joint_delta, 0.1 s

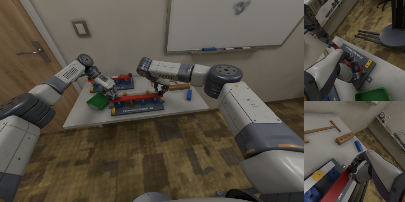R joints 92 17 -97 71 64 -108 125, 648 -155 94, 0 0 -100, 27 -96 0, 23, tips 15 27 124, 24 65 126, 6 65 126, -10 41 65, -22 39 60. L joints 84 21 -75 39 113 -97 -93, 647 161 94, 0 0 -100, 42 91 0, 24, tips 15 -26 125, 24 -65 125, 6 -65 125, -10 -41 66, -21 -39 59. Torso joints 557. Base. Head -9 44. Camera 131 -13 517, 72 -12 -69, -16 -99 0

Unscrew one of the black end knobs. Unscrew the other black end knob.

R499501502500501500500482t502525492i498488496m500489495r500500497l501500498 L501501499504498502504482t501484496i499504499m500504498r500500497l501500497 B500500500
